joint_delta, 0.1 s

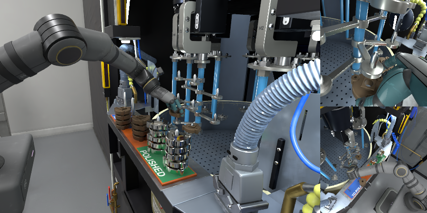R joints 14 58 55 77 84 -78 -26, 646 69 930, 54 6 -84, 11 -99 0, 31, tips 13 10 105, 13 69 105, 6 37 52. Torso joints 524. Base. Camera 283 -549 1163, 41 86 -29, 90 -43 1

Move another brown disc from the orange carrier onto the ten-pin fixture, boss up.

R501523501502475504517485t502520497i502480497m500500501 T499 B500500500
